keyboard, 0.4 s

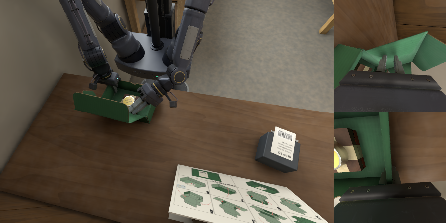R -300 689 481, 0 100 -1, -97 0 24, 9. L -158 574 300, -79 38 -49, -32 -93 -20, 20. Base. Camera 1548, -3 89 45, 100 4 0

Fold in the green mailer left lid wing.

R> x9 L> d6 r4 w18 e1 x1
